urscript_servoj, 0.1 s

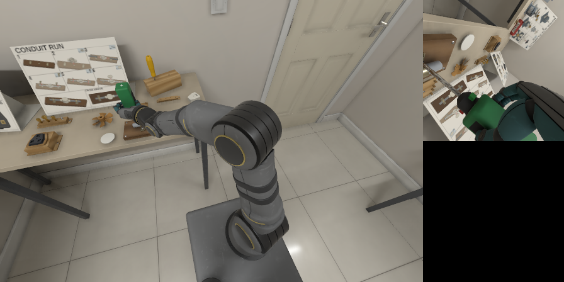R joints -19 16 14 111 -7 -28 -82, 557 305 172, 98 -1 -17, 0 100 -1, 36, tips 12 15 104, 20 64 105, 6 64 105. Torso joints 463. Base. Head -16 53. Camera 11 140 577, 58 -16 -80, -27 -96 0
servoj([-0.3380, 0.2789, 0.2499, 1.9410, -0.1245, -0.4960, -1.4368])
rq_move(140)
set_thumb([0.012, 0.015, 0.104])
set_index([0.020, 0.064, 0.105])
set_middle([0.006, 0.064, 0.105])
set_torso([0.463])
set_base([0.000, 0.000, 0.0000])
set_head([-0.2718, 0.9234])

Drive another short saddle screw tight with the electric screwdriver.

servoj([-0.3411, 0.2832, 0.2479, 1.9448, -0.1194, -0.5014, -1.4439])
rq_move(187)
set_thumb([0.012, 0.040, 0.098])
set_index([0.019, 0.050, 0.102])
set_middle([0.006, 0.054, 0.102])
set_head([-0.2744, 0.9225])
